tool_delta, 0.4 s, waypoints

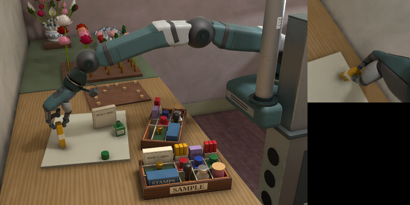R -322 541 962, -7 99 15, -92 0 -40, 5, tips 15 33 124, 15 63 125, 6 44 67. Base. Camera 637, -1 44 90, 100 2 0

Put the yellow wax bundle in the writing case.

R498499484500500500495t501509497i502491498m500500497 B500500500
